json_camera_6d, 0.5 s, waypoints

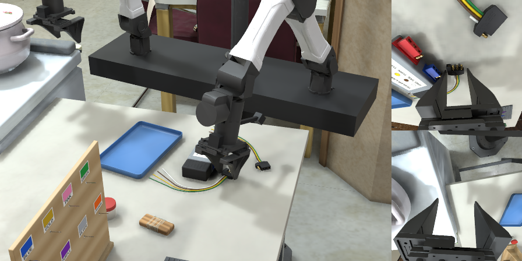R -365 -269 1771, 1 87 49, 85 25 -47, 75. L 79 100 1496, -15 94 32, 79 31 -52, 42. Camera 889, -2 -85 -53
{"right": {"position": [-0.365, -0.269, 1.771], "rotation": [0.530, -0.426, 0.733, 0.848, 0.252, -0.467], "gripper": 0.075}, "left": {"position": [0.079, 0.100, 1.496], "rotation": [0.588, -0.175, 0.790, 0.795, 0.308, -0.523], "gripper": 0.042}}

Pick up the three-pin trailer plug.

{"right": {"position": [-0.365, -0.269, 1.771], "rotation": [0.530, -0.426, 0.733, 0.848, 0.252, -0.467], "gripper": 0.075}, "left": {"position": [0.079, 0.100, 1.496], "rotation": [0.588, -0.175, 0.790, 0.795, 0.308, -0.523], "gripper": 0.022}}
